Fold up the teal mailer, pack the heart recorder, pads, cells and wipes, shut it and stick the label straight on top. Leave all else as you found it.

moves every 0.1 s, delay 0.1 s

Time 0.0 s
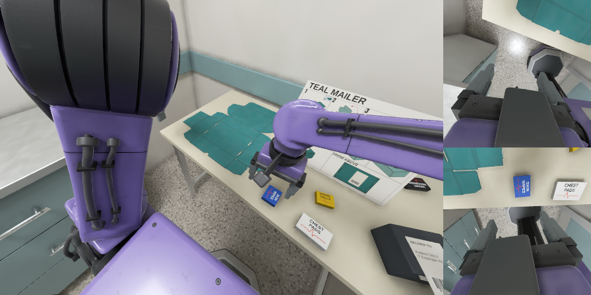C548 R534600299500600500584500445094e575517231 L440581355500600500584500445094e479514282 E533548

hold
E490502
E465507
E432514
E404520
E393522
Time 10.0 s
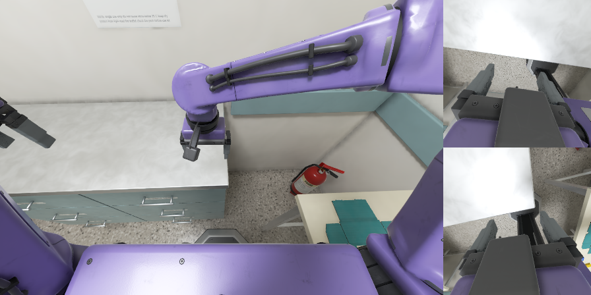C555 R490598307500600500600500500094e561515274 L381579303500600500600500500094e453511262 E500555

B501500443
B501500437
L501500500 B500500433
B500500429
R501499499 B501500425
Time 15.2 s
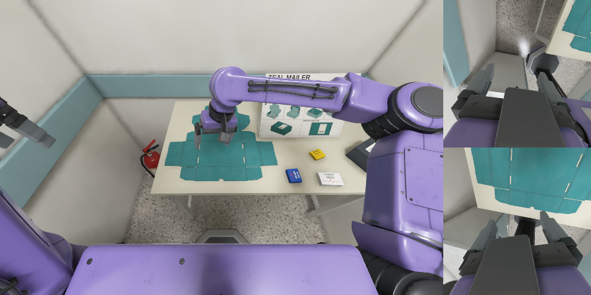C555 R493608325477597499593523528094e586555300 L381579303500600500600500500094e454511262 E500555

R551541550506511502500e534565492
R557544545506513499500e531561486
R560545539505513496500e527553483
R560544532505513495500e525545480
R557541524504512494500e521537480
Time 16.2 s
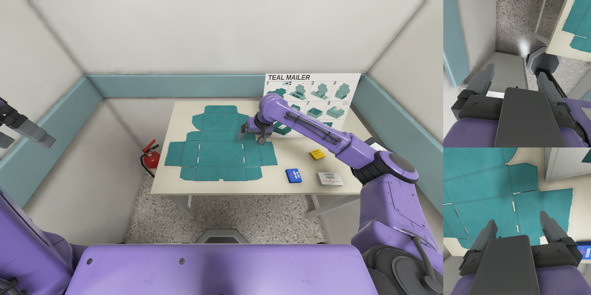C555 R534639353484597517599516503094e607594290 L381579303500600500600500500094e453511262 E500555

hold
hold
hold
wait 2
L501502500499501500500
L503506502497503499500
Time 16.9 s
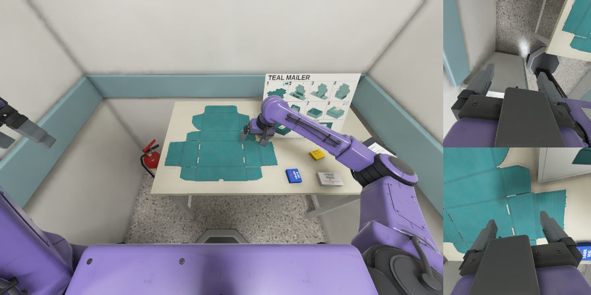C555 R537641354486598517599514501094e607595289 L381579303500600500600500500094e453511262 E500555

L506511504493506499500
L510517506490510498500e494504509
L514523507487513498500e492504511
L518529508484517497500e490505514
L521534509481521496500e488507518
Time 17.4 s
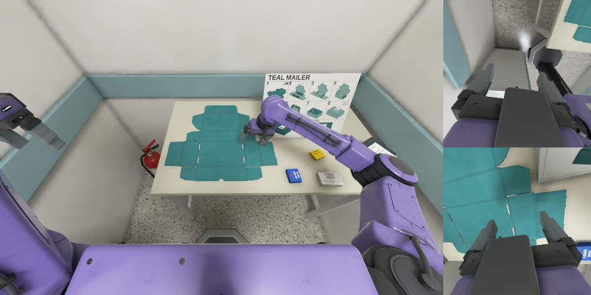C555 R536640354486598517599514501094e607595289 L384584304501599490600498490094e452512265 E500555

L524538510478524495500e486510522
L528541511476528494500e485512524
R500500500 L531543511475531493500e484514526
L535545511475534492500e483516527
L538546512476537491500e482518528
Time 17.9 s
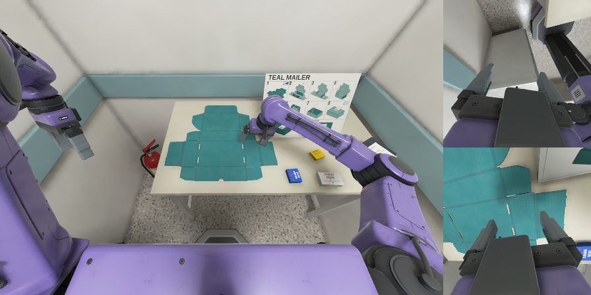C555 R537640353486598517599514501094e607595289 L394600308499591459590483459094e447516274 E500555

L542546514478539489500e481521528
L545545516479541488500e480523528
L549543518482542487500e480525527
L553540521485542486500e479526526
L557536523489541484500e479528524
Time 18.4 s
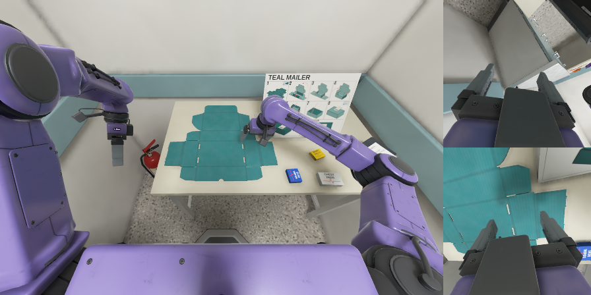C555 R537640353486598517599514501094e607595289 L411618314481575437552453429094e439525286 E500555

L560531526493540483500e478529523
L562526530497539481500e477530520
L563519533501536481500e477531519
L563512536505533481500e478532517
L563507539509527482500e481533516
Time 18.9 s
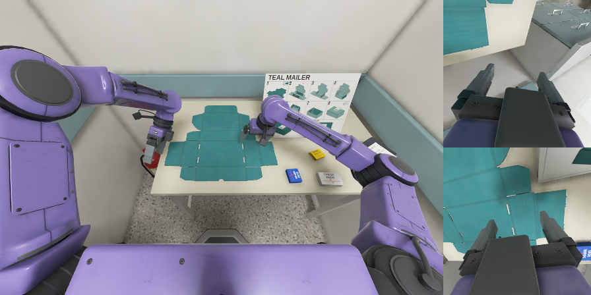C555 R536640353486598517599514501094e607595289 L436631325463575445494439421094e431537295 E500555

L561502540512522483500e484535515
L558498541514516484500e487536514
L552493541515511484500e488536512
L543489542516507485500e488535510
L533485542516503485500e487534508
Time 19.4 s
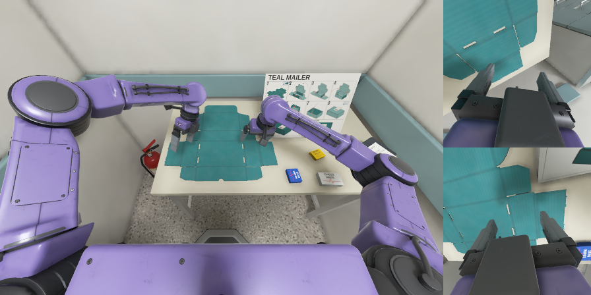C555 R536640353486598517599514501094e607595289 L460632342469590469456457421094e425552302 E500555

L524483541515499486500e488532506
L514483539514495487500e489529505
L506485537512493489500e490528503
L500487534511491490500e490527502
L495490530509491492500e492525501
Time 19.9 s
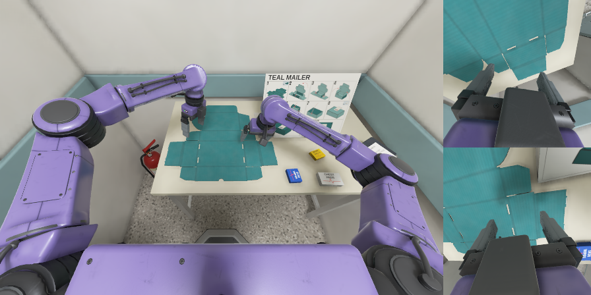C555 R536640353486598517599514501094e607595289 L470626359487598488451483414094e420564304 E500555

L491492526508490493500e492520500
L489494522506491494500e494517500
L488495518505492495500e494514500
L489497514503493496500e495513499
L491498510502495498500e497510499
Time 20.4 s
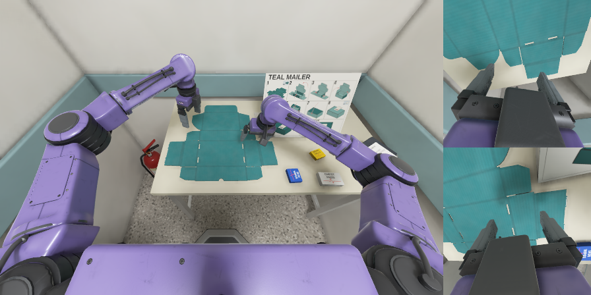C555 R536640353486598517599514501094e607595289 L467622370498600498462497408094e417573304 E500555

L494499506502497499500
hold
hold
L500500500
hold
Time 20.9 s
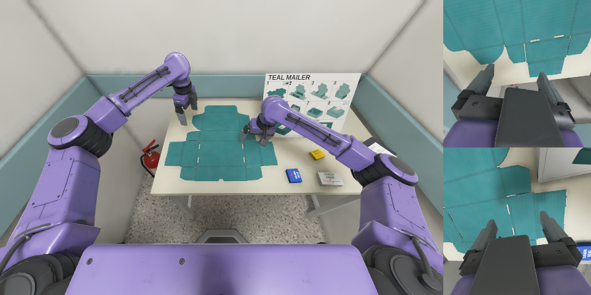C555 R536640353486598517599514501094e607595289 L464622372500600500466500406094e416575304 E500555

hold
R501513500 L500514500
R502526499501500500460 L500529500500500500477
R502535499500501500460 L500544500
R502534500501501500460e500515494 L500549501499500499465e500525499
R501527500500500500460 L499552501e502526499
R501520499500500500460 L499551500500500500474e503526499
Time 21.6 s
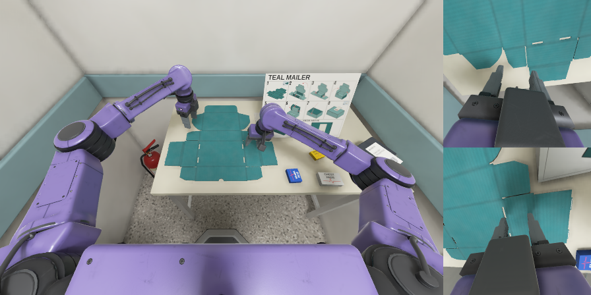C555 R537649353486598517599514500044e607598288 L464633372500600500466500406045e416580304 E500555

R500514500500500500485 L499548500e503523498
R500511500 L500543500501500500482e504522498
L500533500
L500524500
L500516500500500500500
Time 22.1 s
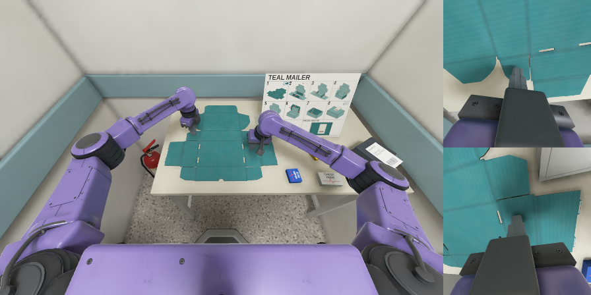C555 R537656353486598517599514500000e607602287 L464652373500600500466500406000e418590303 E500555

R500502499 L500513499
R499502495 L499508496
R498502490 L498504491
R497502484 L497504484
R496502480 L495504479
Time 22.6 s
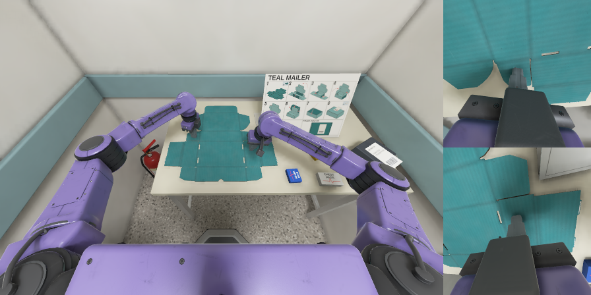C555 R537656352486597518599514500000e607602287 L464657372500600500466500406000e417592303 E500555

R495502480 L495504479
R495501482e506502494 L495502482
R492492489500500504500e504501496 L497493490
R486482496499500509500e503500497 L498482499
R473478501500500518500e502502497 L497473516
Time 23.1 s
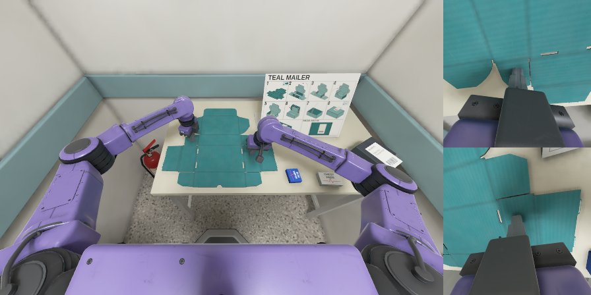C555 R535655346486597518599514500000e610601285 L462656365500600500466500406000e410591300 E500555

R462481501499499526500e501509494 L495472529
R453485500500499532500e500516491 L494477535
R451487500500500534500e499519490 L494484533
R455488501500500531500e498520490 L495490522
R462489500500500526500e496519492 L497496511
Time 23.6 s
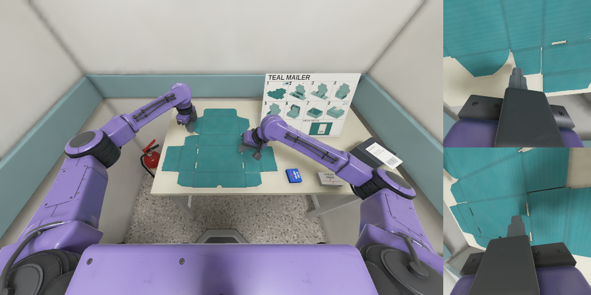C555 R520648345454587517588547501000e610605282 L461647375500600499466499406000e417587303 E500555

R475492500500500518500
hold
hold
hold
L500500500
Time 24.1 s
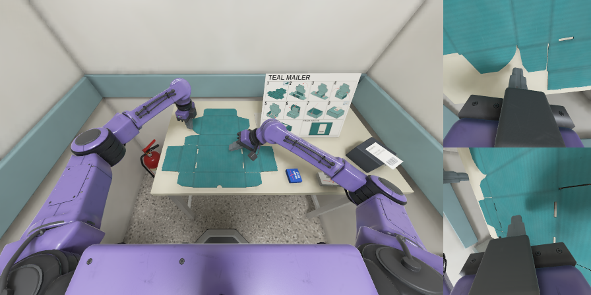C555 R510645346434573517574567500000e609610280 L460646378500600500466500406000e419586304 E500555

hold
R499504500 L499503501
R499512500 L499510501
R498519501500501500500 L498517502
R498523501 L497521503500501500500
R498522501 L497520503
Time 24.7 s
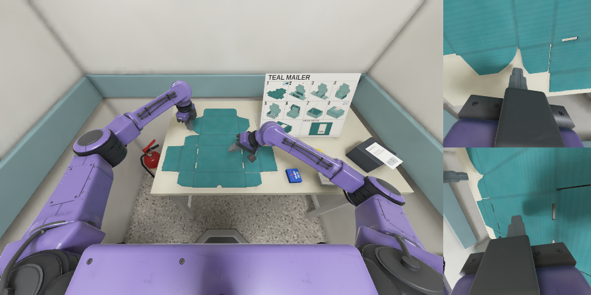C555 R510649346434573517574567500000e608611280 L459649378500600500466500406000e420587304 E500555

R499520500e496509496 L498517502e502510499
R500515500 L499514501e502510498
R501509500 L500512500
R500506500 L501510500
L502507500
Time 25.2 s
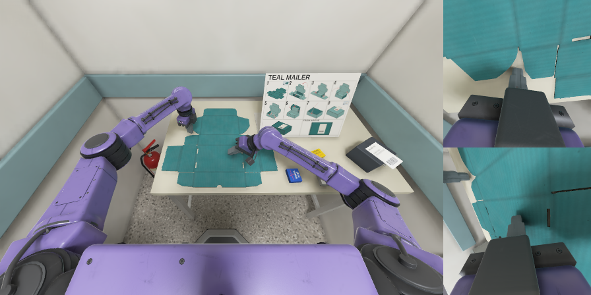C555 R510655346434573518574567500000e607614279 L459655379500600500466500406000e421591305 E500555

R500506500 L503505499
R500506500500500499500 L503503499
L502503500500500500518
R500507500
L500502501
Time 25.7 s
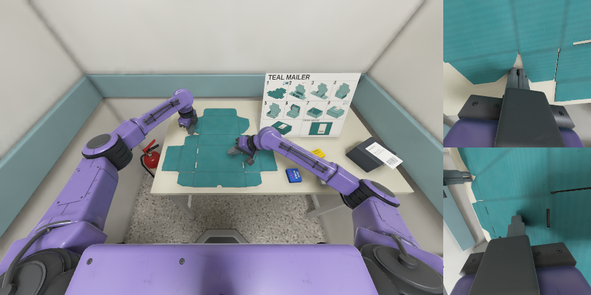C555 R510655346434573518574568500000e607614279 L460657379500600500466500406008e422592305 E500555

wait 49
R500508501
hold
L499500501501500500500
L499496501503500500500
L499491501506500500500
L499487501510500500500
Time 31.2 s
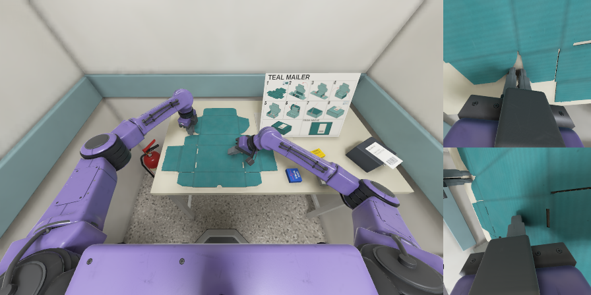C555 R509655346433572518573568500000e607614279 L460656379500600502466502406009e421592305 E500555

L498485500513500500500
L499483498516500500500
L499481497519500500500e463496484
L499481496522500499500e463499482
L499481494523501499500
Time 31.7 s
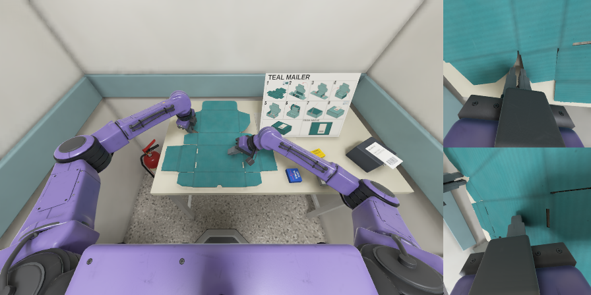C555 R509655346433572518573568500000e607614279 L460650378499597523466522408009e409589301 E500555

L500482493524501499500
L500483492524500499500
L501487490524500499500
L501488490523500499500
R502508501 L502489489523501500500e479507481
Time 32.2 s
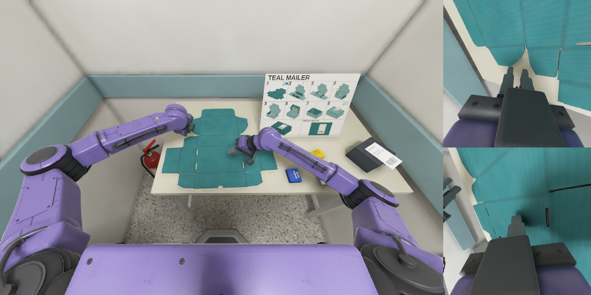C555 R509656346433572518573568500000e607614279 L459643374500583555466552422018e395589293 E500555

L501490489523501500500e482511481
R501508501 L500490488523500500500
L500491488522500500500
L501492489520500500500
L501495493515500500500
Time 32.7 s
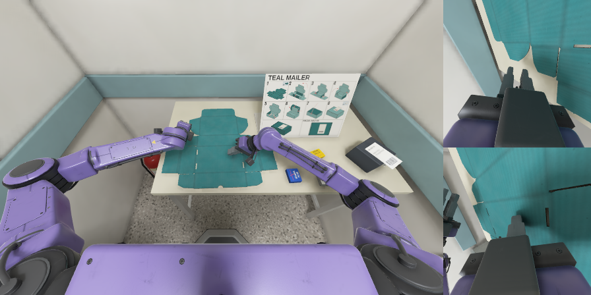C555 R509656346433572518573568500000e607614279 L459639369500561579466574442018e388593285 E500555

L501497496
L500500499
hold
hold
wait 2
L500501502
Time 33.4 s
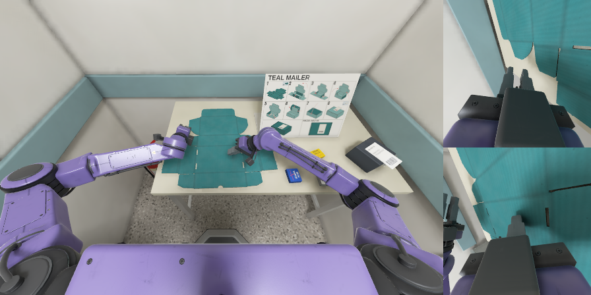C555 R509656346433572518573568500000e607614279 L460638367500553585466580450018e386594283 E500555

L500502503
L500502504
hold
hold
hold
R497496501500498498500 L500505504491499500500
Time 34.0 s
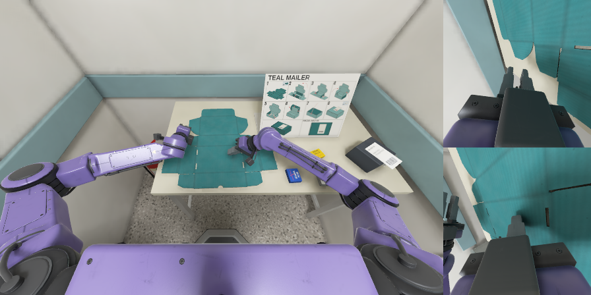C555 R509656346433572518573568500000e607614279 L459638368500553585466580450018e386594283 E500555

R491487501500496498500 L499509508482499500495
R479486501e487499514 L498512512472498500500
R469491500e480504515 L497513512465498499495
R472502499 L497513512461498499500e527487527
R482511499 L499512512459498499495e535489530
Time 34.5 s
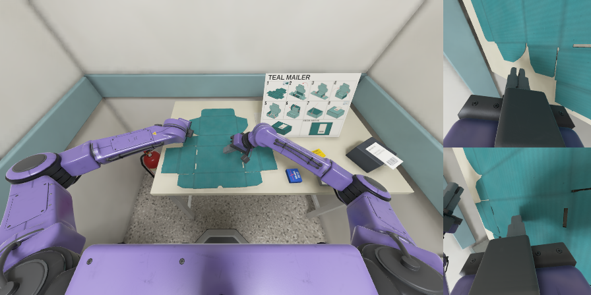C555 R503652346434573515574567503000e604613282 L458642371498577564467560427005e390590287 E500555

R493516500 L500512512458499498500e544493533
R498517500 L502510512458500498500e552493533
R500513500 L502508510463500498500e555495530
L501506509470500498500e554498525
L500505507480500498500
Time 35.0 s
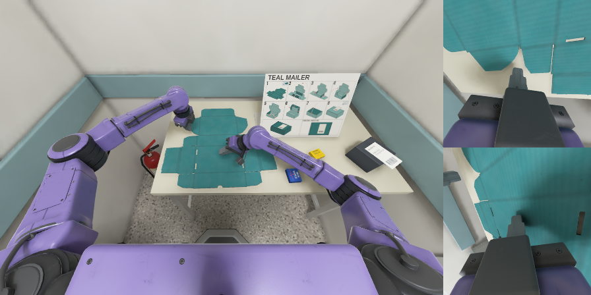C555 R499655347433572516574568503000e600616284 L458646376499599513469512406000e407587301 E500555

hold
hold
hold
L499501501
hold
L499505501
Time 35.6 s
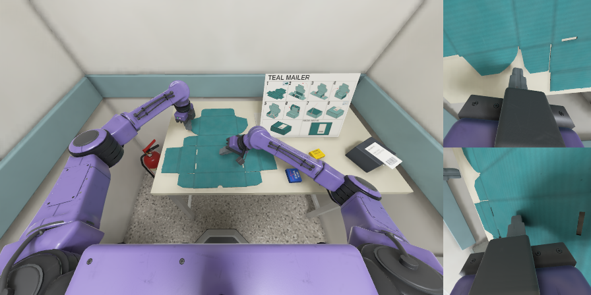C555 R499655347433572516573568503000e600616284 L458647377500600500469500405000e418587305 E500555

L497511502500499501500
L496517502
L496521502
L497520502
L498517501
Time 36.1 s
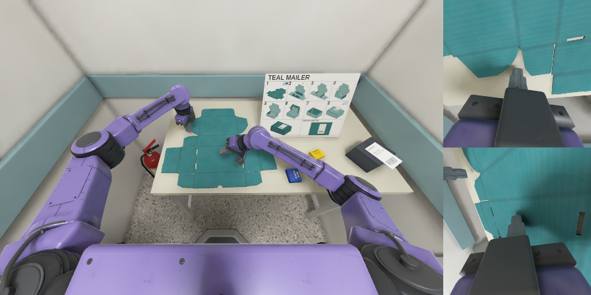C555 R499655347433572516573568503000e600616284 L457652377499600500469500405000e418589304 E500555

L499514501
L500512501
L501510501
L502507501
L503505501
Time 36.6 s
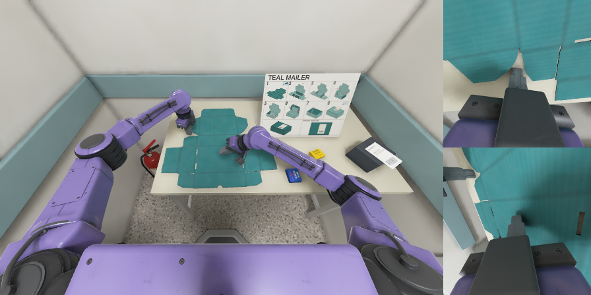C555 R499655347433572516573568503000e600616284 L457657377500600500469500405000e419591304 E500555

L503505500
L503505500500500500518
L503506500
hold
hold
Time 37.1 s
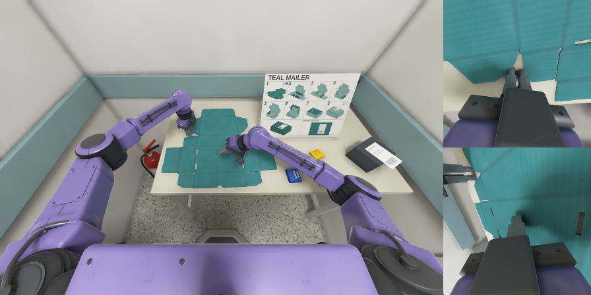C555 R499655347433572516574568503000e600616284 L458657378499600501469500405011e419591304 E500555

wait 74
L501501501501500500510
L500497501502500500500
L500494501504501500500e488501495
L500491501507500500500
L500489500509500500500
